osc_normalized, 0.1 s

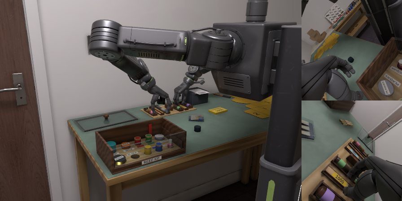R 553 -245 28, 6 -2 -100, 28 96 0, 20, tips 12 23 104, 20 56 106, 6 56 105, -9 35 50, -19 35 45. L 362 125 121, 1 3 -100, 45 89 3, 41, tips 13 -13 104, 20 -66 105, 5 -66 105, -8 -34 56, -18 -33 50. Base. Camera -348 876 500, 68 -67 -31, -70 -71 0

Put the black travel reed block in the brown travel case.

[-0.001, -0.001, 0.063, 0.000, 0.000, 0.000, 0.48, 0.000, 0.000, 0.000, 0.000, 0.000, 0.000, 0.000, 0.000, 0.000, 0.000, -0.004, 0.011, 0.000, 0.000, 0.000, -0.050, -0.123, -0.019, -0.001, 0.002, 0.087, -0.03, 0.000, 0.000, 0.000, 0.000, 0.000, 0.000, 0.000, 0.000, 0.000, 0.000, 0.000, 0.000, 0.000, 0.000, 0.000, 0.000, 0.000, 0.000]
